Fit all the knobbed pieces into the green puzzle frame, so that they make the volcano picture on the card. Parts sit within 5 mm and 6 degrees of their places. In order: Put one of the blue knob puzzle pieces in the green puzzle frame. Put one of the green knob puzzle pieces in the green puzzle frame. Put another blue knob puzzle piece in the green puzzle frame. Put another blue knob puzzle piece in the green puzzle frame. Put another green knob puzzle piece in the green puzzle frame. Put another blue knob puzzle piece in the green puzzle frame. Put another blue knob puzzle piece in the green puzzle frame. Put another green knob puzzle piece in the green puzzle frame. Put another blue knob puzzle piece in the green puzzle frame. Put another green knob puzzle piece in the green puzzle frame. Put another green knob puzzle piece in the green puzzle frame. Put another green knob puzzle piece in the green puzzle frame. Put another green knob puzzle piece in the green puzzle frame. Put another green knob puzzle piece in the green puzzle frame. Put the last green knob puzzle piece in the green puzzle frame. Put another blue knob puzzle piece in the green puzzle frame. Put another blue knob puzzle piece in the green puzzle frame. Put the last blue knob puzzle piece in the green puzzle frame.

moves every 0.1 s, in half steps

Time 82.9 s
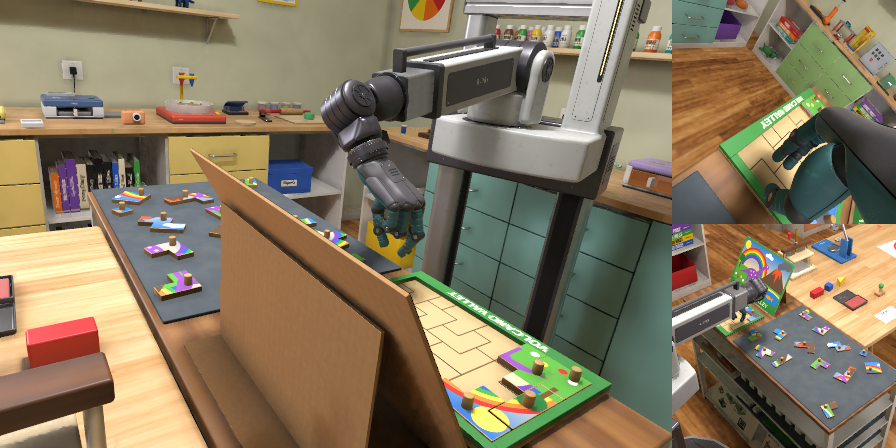C520 R525570427500600500576500436024t515528622i524567623m507567623r492531578l482532570e519516459

R436502585500512500500
R436502585500510500500
R436502585502510500500
R436504585502510502500
R436508583502510502500
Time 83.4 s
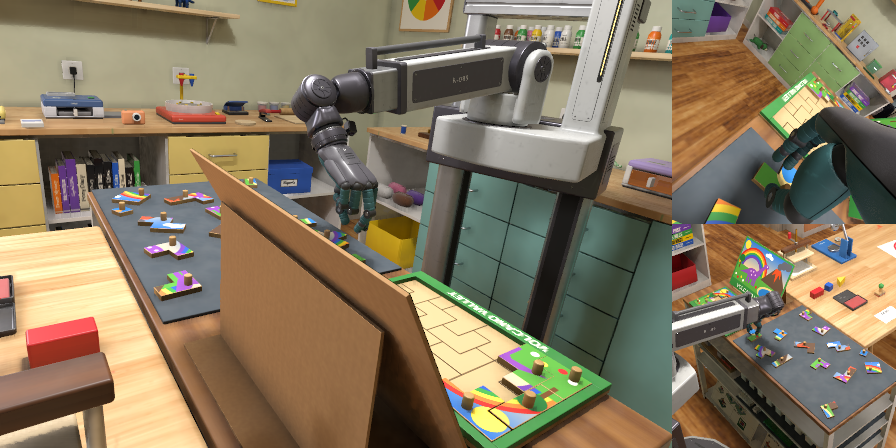C520 R509570450500600499569499428024t515528622i524567623m507567623r492531578l482532570e508516480

R443514572502510500500
R454520559502508500500
R470524539
R484522520502502502500
R493514507
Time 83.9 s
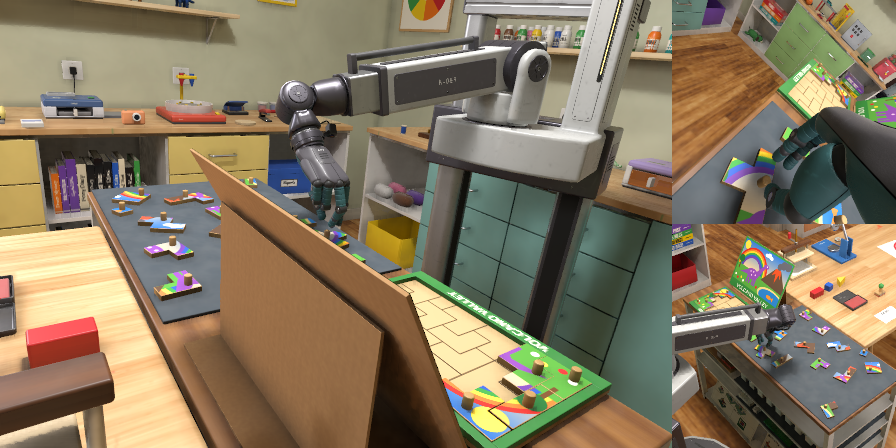C520 R499575464500600500565500424024t515528622i524567623m507567623r492531578l482532570e500520492

hold
R498502498500500500500
R498500498
R498502500
R500508500
R500518498
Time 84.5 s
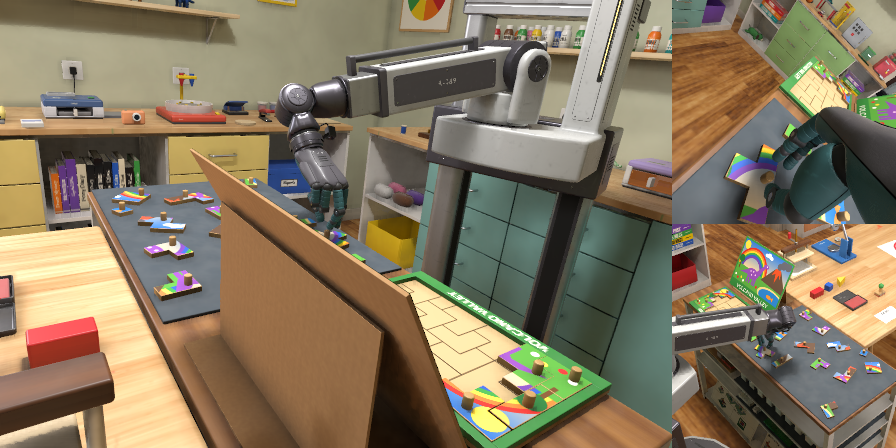C520 R499577464500600500565500424024t515528622i524567623m507567623r492531578l482532570e500521493

R500524498
R500524500
R498518500
R498512498
hold
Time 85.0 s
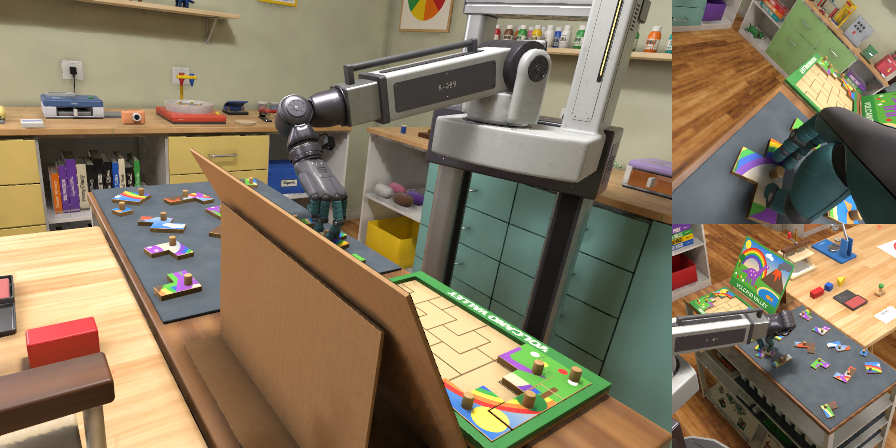C520 R499582464500600500565500424024t515528622i524567623m507567623r492531578l482532570e500525493

hold
R500500500
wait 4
R500502498
hold
hold
hold
Rt500503501i500495500m500496500
